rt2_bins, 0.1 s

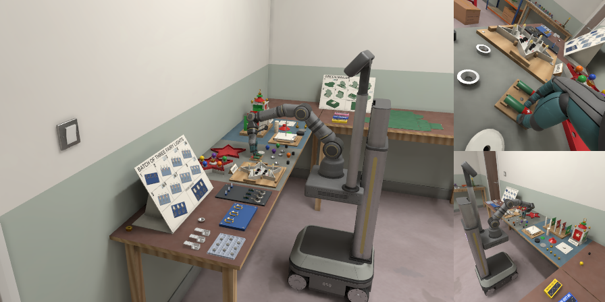R 496 62 799, -21 -1 -98, 1 100 -1, 6, tips 12 27 105, 13 54 105, 5 37 63. Base. Camera -93 2070 1640, 33 -87 -37, -93 -36 -1

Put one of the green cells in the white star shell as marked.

0 128 128 128 128 128 128 254 128 129 128 128 129 128 128 128 128 128 128 128
